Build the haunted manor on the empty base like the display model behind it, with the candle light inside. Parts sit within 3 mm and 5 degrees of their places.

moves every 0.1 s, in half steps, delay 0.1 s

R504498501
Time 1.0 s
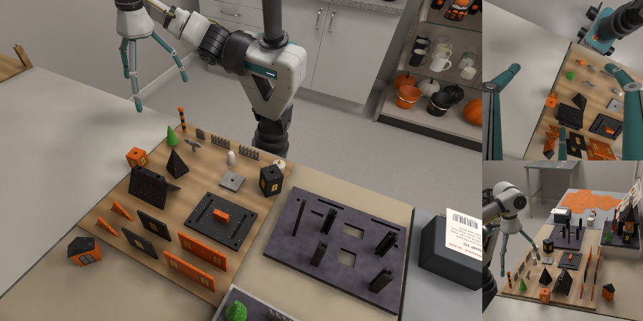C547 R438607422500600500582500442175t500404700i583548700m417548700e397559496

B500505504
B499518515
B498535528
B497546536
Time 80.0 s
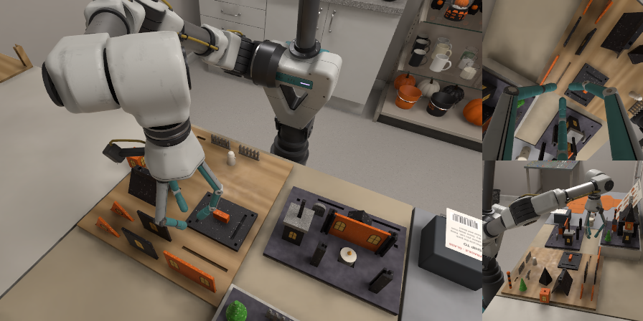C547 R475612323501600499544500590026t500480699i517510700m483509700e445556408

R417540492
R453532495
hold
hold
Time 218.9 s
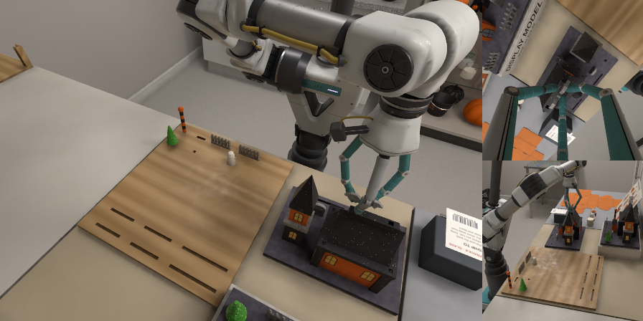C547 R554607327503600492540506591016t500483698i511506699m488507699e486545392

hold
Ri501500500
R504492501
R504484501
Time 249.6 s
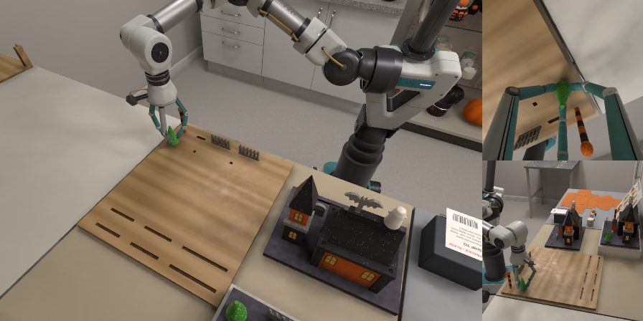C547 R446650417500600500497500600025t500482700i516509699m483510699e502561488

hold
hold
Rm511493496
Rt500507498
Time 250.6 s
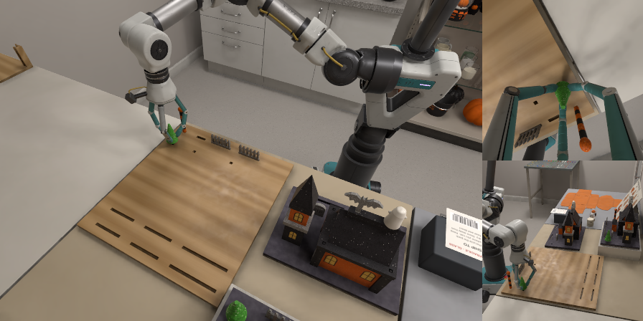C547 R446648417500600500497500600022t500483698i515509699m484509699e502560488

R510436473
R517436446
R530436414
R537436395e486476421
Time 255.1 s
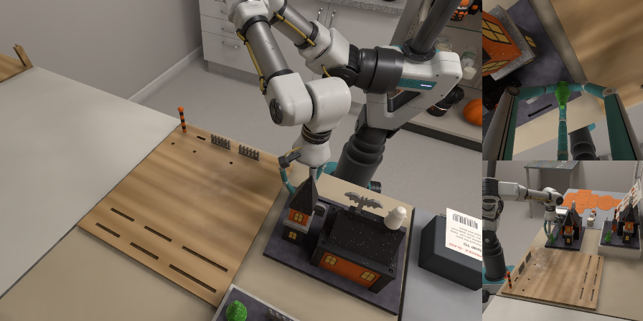C547 R539649362501600499494501600022t500483699i515508698m485509699e502549441

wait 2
Rt500505499i491496497m509495497
Rt500502499i497499499m503498499
Rt500499500i501500500m499500500
Rt500499500i501501500m499501500
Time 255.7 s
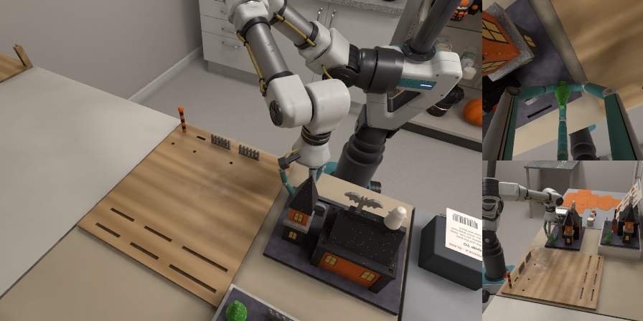C547 R539650362501600499494501600023t500483699i515509698m484509699e502549441

Rt500498500i501501500m499501500
Rt500497500i502501500m498501500
Rt500494500i505503500m495503500
Ri505503501
Rt500496501m497502501
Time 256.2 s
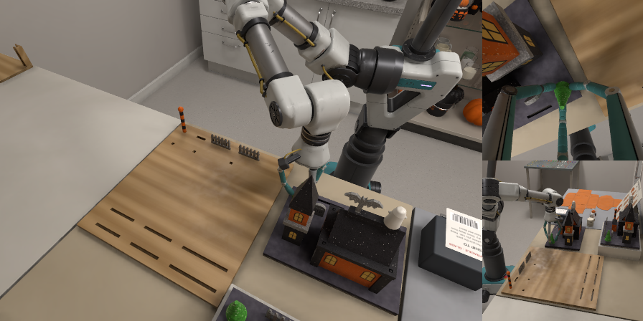C547 R539651362501600499494501600033t500477699i520511698m480512699e502550440

hold
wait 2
R502474501
R502446501
R502412501
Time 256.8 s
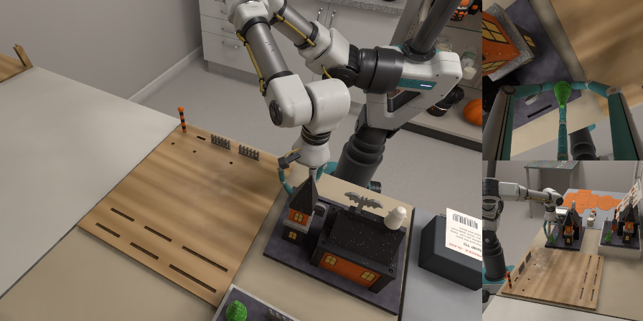C547 R539649363501600499494501600038t500474700i522513699m478513700e502549441

R501394504t500504500i498499500m502498500
R485392508500502500500t500506500i496498500m504497500
R467402517500508500500t500506500m504497500
R434428533500514500500i496498500m504498500
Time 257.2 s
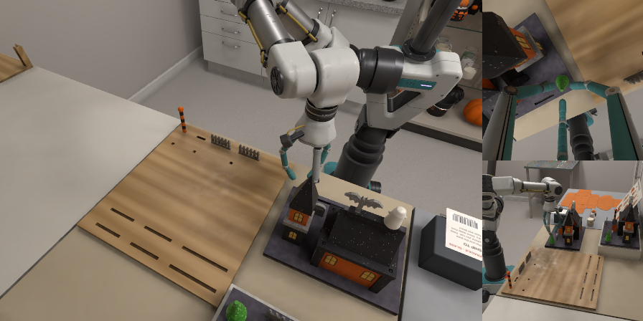C547 R537633363501600498494502600031t500479700i519511699m481511700e504546446

R407452549500522500500t500504499i496498499m505498499
R388480564502526500500t500508497i491494497m510495497
R384498573502528501500t500500499i499499500m501500500e457574581
R389512582502528501500t500497501e457584583
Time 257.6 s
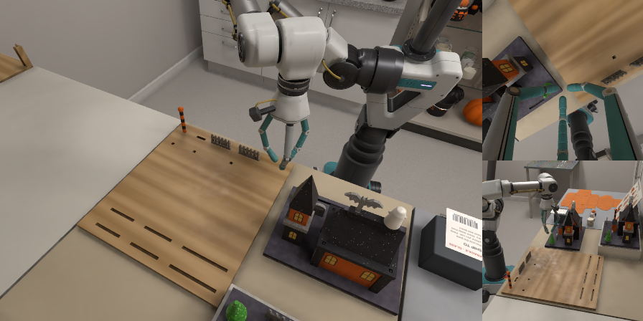C547 R522625371502600498507502600014t500486698i512507697m489507698e501551458

R394520587502530501500m495502502
R403526595503530503500i502501501
R410532599503528503500e495560594
R420534605503528503500e518532603
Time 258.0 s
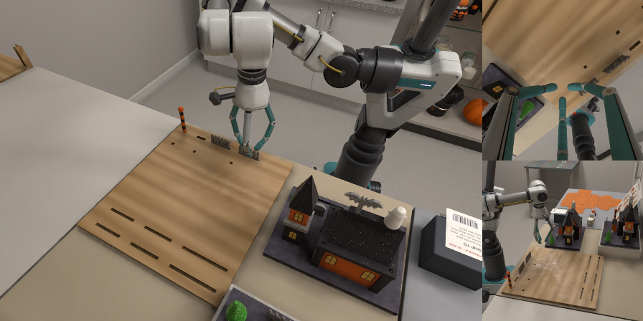C547 R504629385501600498523501597023t500482699i516509699m484509700e494565473

R425534612503528503500e538508608
R435534618502528501500
R441536616502526501500
R455536600502522501500
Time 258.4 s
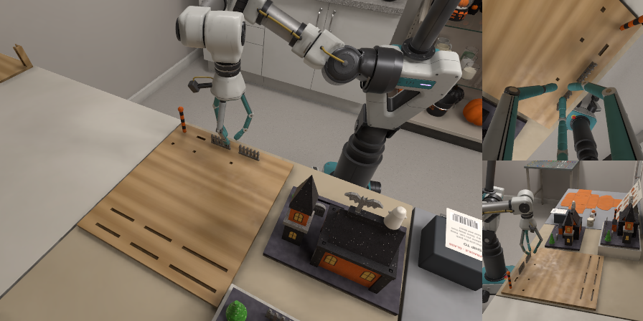C547 R491635403501600499538501592024t500482699i516509700m484509700e498569490

R468532578502516501500
R483522548502510501500
R493512522
hold
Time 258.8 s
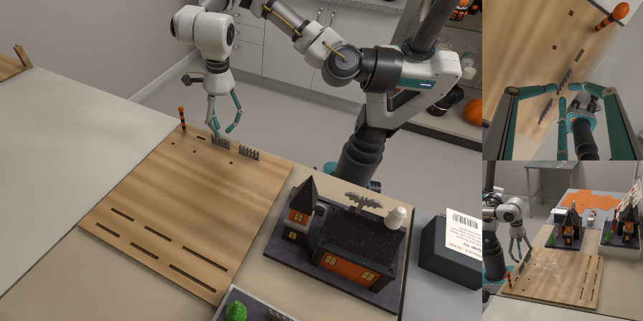C547 R485640415500600500547500588024t500482699i516509700m484509700e506569502

hold
hold
hold
R500516502
R500536502498498500500t500503500i497499500m503499500
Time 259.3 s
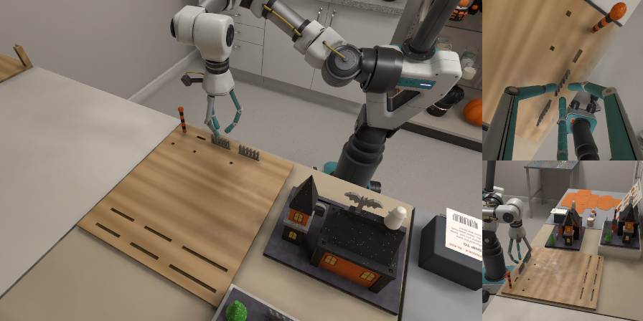C547 R485641416500600500547500588024t500482699i516509700m484509700e506568503

R500552502t500505500i496498500m505498500
R500550502t500505500i496498500m505498500
R502534501500500500500t500503499i496497499m505497499
Rt500508497i490494496m510494496
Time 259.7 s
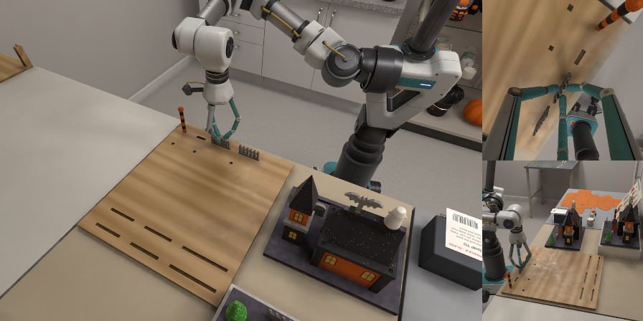C547 R484649416500600500546500589014t500487699i512507699m489507700e505570503

Rt500501500i499500500m499500500
Rt500498501i502501501m498501501
Rt500503499i498497499m503497499
Rt500510497i487492495m514492495
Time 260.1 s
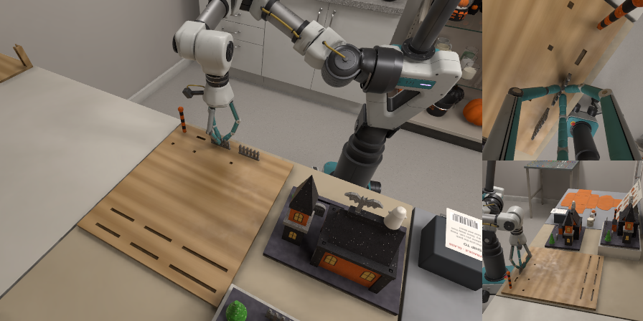C547 R484650416500600500546500589010t500488699i510506699m491506699e505570503

Rt500514495i482490492m518489492
Ri487491494m513491494
Rt500513495i486491493m515490493
hold
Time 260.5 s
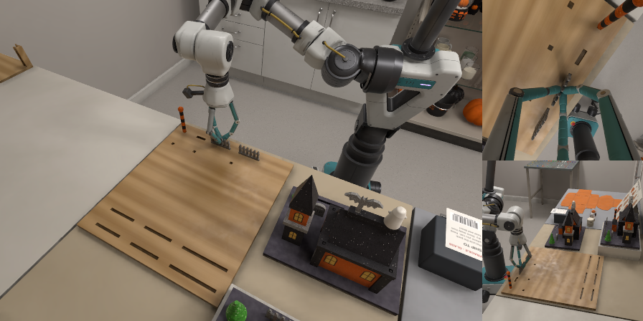C547 R484650416500600500546500589001t500490698i505504697m496504698e505570503

hold
R502484501i486491494
R502470501
R502452501
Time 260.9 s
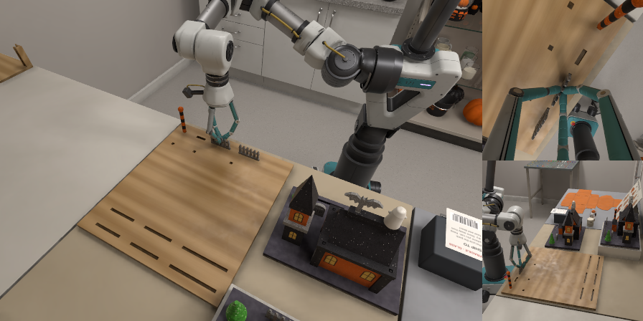C547 R484649416500600500546500589001t500490698i505504697m496504698e505570503

R504438501
R509424496
R518412489
R539408474498500499500e492488477
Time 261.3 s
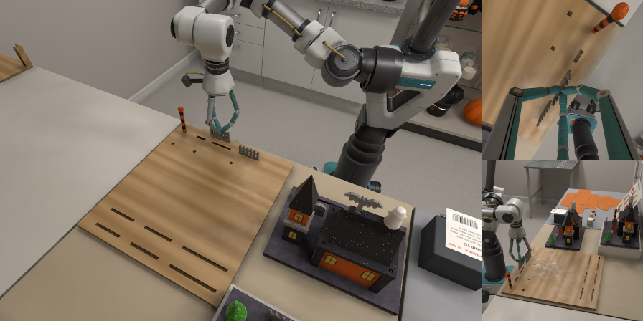C547 R485641416500600500546500589001t500490698i505504697m496504698e506568503

R561412457
R582428442497500497500
R596446430497498497500
R605466426
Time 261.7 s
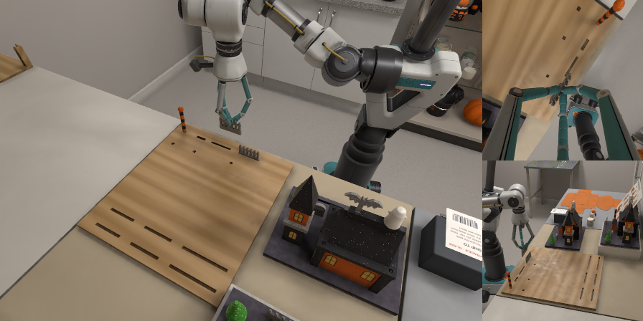C547 R493627409500600499546501589001t500490698i505504697m496504698e505565499

R608480423495498497500
R610490422495500497500
R610498422495500495500
R610504420495500495500
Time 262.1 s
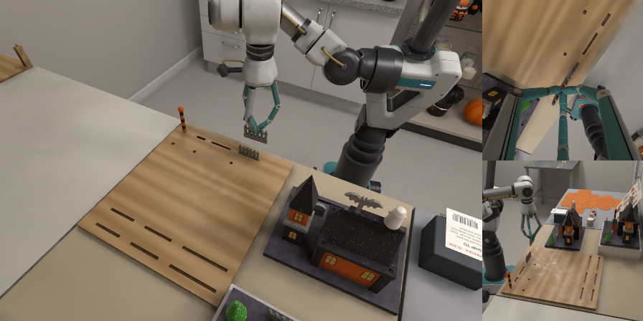C547 R512623395502600497546502589001t500490698i505503697m497503697e502559487

R608508421495500495500
R608512423495498495500
R608516423495498495500
R608520423493498496500
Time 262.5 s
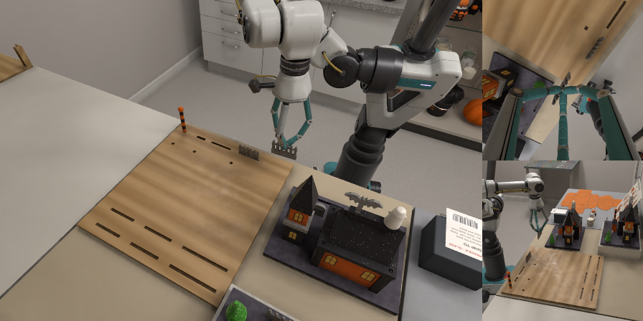C547 R528624383503600496545502589001t500491698i505503697m497503697e504550473

R606526423
R604534424493500496500e522464399
R599544427e501492390
R587560436495500495500e489514393
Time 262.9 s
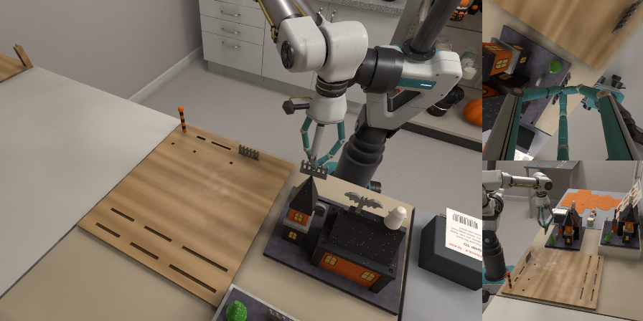C547 R546628370505600493545504589001t500491698i505503697m497503697e509540457

R571574449e481528400
R547574467e477536425
R527562483e477534450
R511540495
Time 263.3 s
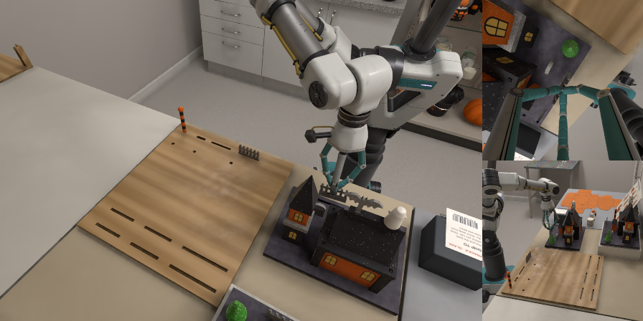C547 R559640361506599492545504589001t500491698i505503697m497503697e509542440

hold
hold
hold
hold
hold
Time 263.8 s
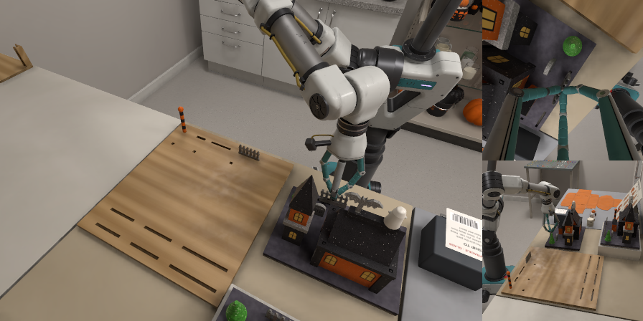C547 R560645360507599491545505589001t500491698i505503697m497503697e507544436

R500496502498500499500
R499498504497500497500
R498498507496502493500
R498496507497502495500
R499494504
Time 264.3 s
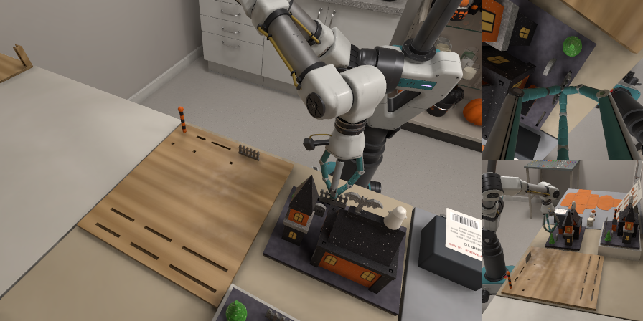C547 R560645360508599490545505589001t500491698i505503697m497503697e506546438

R500496502
R502502501
R500506502
R499506504
